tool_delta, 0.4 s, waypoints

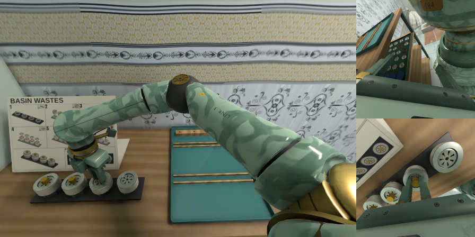R -263 426 302, 0 100 0, 93 0 -37, 19. L -142 523 9, 84 45 30, -6 63 -77, 110. Base. Head -43 33. Camera 505, 0 54 84, 100 0 0

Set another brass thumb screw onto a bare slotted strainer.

R499501501500500500515 L500500500 B500500500
